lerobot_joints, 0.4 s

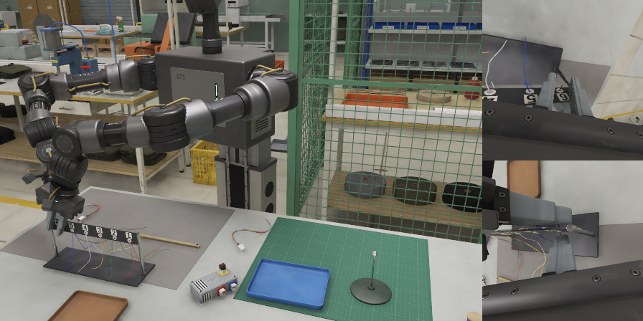R joints 87 44 -109 108 -30 -10 -57, 567 -152 907, 35 55 -76, 46 -81 -37, 0. L joints 87 -10 -96 56 -61 0 -6, 601 -134 917, 16 -34 -93, 26 -89 37, 22. Torso joints 747. Base. Camera 1154 894 1537, -75 -54 -38, -58 82 -3
{"right_j1.pos": 86.6, "right_j2.pos": 43.9, "right_j3.pos": -108.6, "right_j4.pos": 107.8, "right_j5.pos": -29.6, "right_j6.pos": -9.8, "right_j7.pos": -56.9, "right_grip.pos": 0, "left_j1.pos": 86.8, "left_j2.pos": -10.1, "left_j3.pos": -96.4, "left_j4.pos": 56.5, "left_j5.pos": -61.1, "left_j6.pos": 0.2, "left_j7.pos": -6.0, "left_grip.pos": 20, "t1.pos": 746.6, "forward.pos": 0.0, "left.pos": 0.0, "turn_left.pos": 0.0}

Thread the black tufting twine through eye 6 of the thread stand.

{"right_j1.pos": 86.6, "right_j2.pos": 43.9, "right_j3.pos": -108.6, "right_j4.pos": 107.8, "right_j5.pos": -29.6, "right_j6.pos": -9.8, "right_j7.pos": -56.9, "right_grip.pos": 0, "left_j1.pos": 86.8, "left_j2.pos": -10.0, "left_j3.pos": -96.4, "left_j4.pos": 56.7, "left_j5.pos": -61.2, "left_j6.pos": 0.1, "left_j7.pos": -5.9, "left_grip.pos": 2, "t1.pos": 746.6, "forward.pos": 0.0, "left.pos": 0.0, "turn_left.pos": 0.0}
